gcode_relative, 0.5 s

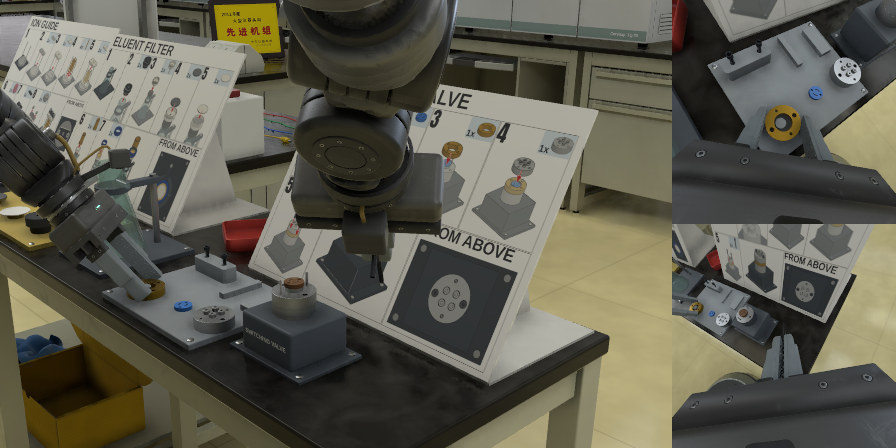R 587 -214 178, 47 53 -71, 76 -65 0, 3. L 510 175 24, 54 -37 -76, -57 -82 0, 47. Base. Camera 194 -764 423, 51 80 -32, 84 -54 0

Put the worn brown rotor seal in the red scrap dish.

T1 G91 G1 X0.0 Y0.0 Z0.0 A0.0 B0.0 C0.0 S0.1
T2 G91 G1 X0.2 Y-0.6 Z14.3 A0.0 B0.0 C0.0 S60.0
